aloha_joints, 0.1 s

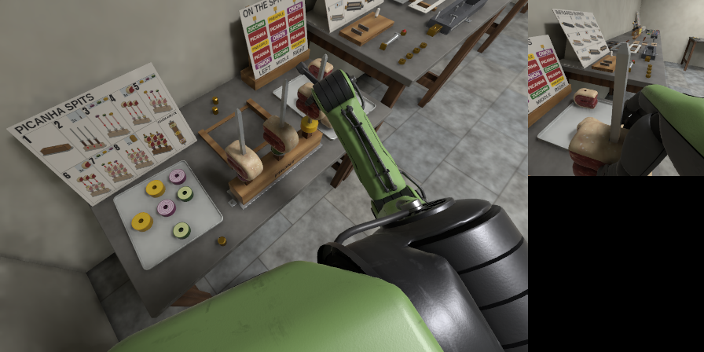R joints 13 34 115 -89 84, 550 -387 254, 49 8 -87, 33 -94 11, 48, tips 15 12 124, 22 75 125, 3 75 126, -12 74 121. Torso joints 712. Base. Camera 112 -27 730, 46 -20 -87, -40 -92 0
[0.229, 0.596, 2.010, -1.560, 1.458, 0.50, 0.015, 0.012, 0.124, 0.022, 0.075, 0.125, 0.003, 0.075, 0.126, -0.012, 0.074, 0.121, 0.712, 0.000, 0.000, 0.000]

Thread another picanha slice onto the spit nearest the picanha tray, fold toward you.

[0.240, 0.597, 2.023, -1.584, 1.452, 0.35, 0.016, 0.026, 0.123, 0.021, 0.068, 0.124, 0.003, 0.072, 0.125, -0.012, 0.071, 0.121, 0.686, 0.000, 0.000, 0.000]
